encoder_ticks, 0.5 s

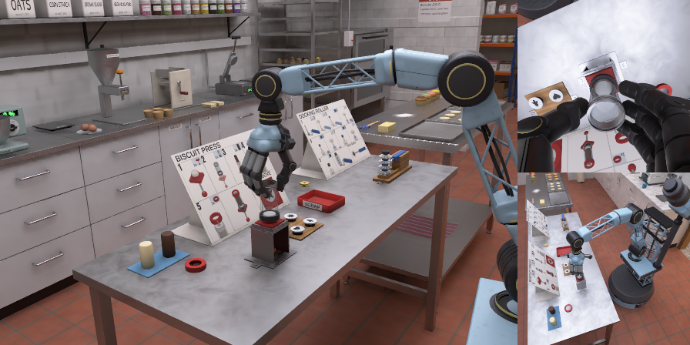R joints -13 17 -5 81 3 80 -50, 710 110 214, 3 3 -100, 53 85 4, 44, tips 0 -32 175, 30 28 177, 0 35 178, -30 28 177. Torso joints 227. Base. Camera 124 1245 661, 46 -84 -30, -88 -47 -3
1903,2244,1993,2967,2078,2962,1478,44,0,-32,175,30,28,177,0,35,178,-30,28,177,227,0,0,2048

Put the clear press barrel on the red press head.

1821,2247,1895,2969,2090,2959,1998,29,0,-28,174,30,29,177,0,26,177,-30,28,177,227,0,0,2048
